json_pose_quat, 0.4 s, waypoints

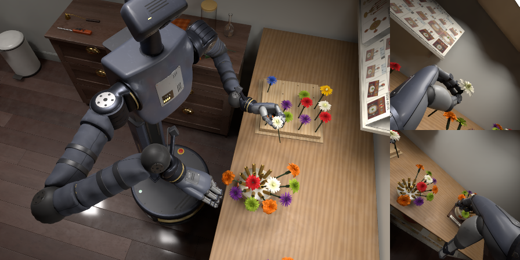R 442 -221 1240, 0 -1 -100, 87 49 0, 96, tips 15 -12 123, 21 106 124, 4 106 125, -13 107 122, -28 104 102. L 470 221 1113, 83 -56 0, -53 -80 -28, 3, tips 15 -37 124, 23 -56 125, 6 -55 125, -11 -43 56, -22 -42 51. Base. Camera 650 -461 2076, -36 40 -84, 75 66 -1
{"right": {"position": [0.442, -0.221, 1.240], "rotation": [0.002, 0.503, 0.864, -0.003], "gripper": 0.096, "thumb": [0.015, -0.012, 0.123], "index": [0.021, 0.106, 0.124], "middle": [0.004, 0.106, 0.125], "ring": [-0.013, 0.107, 0.122], "little": [-0.028, 0.104, 0.102]}, "left": {"position": [0.470, 0.221, 1.113], "rotation": [0.106, 0.641, -0.302, 0.698], "gripper": 0.003, "thumb": [0.015, -0.037, 0.124], "index": [0.023, -0.056, 0.125], "middle": [0.006, -0.055, 0.125], "ring": [-0.011, -0.043, 0.056], "little": [-0.022, -0.042, 0.051]}, "base": [0.000, 0.000, 0.000]}

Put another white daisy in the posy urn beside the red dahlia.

{"right": {"position": [0.442, -0.220, 1.240]}, "left": {"position": [0.457, 0.061, 1.073], "rotation": [0.155, 0.624, -0.391, 0.659], "gripper": 0.000, "thumb": [0.017, -0.047, 0.121], "index": [0.022, -0.051, 0.124], "middle": [0.005, -0.052, 0.123], "ring": [-0.011, -0.044, 0.055]}}
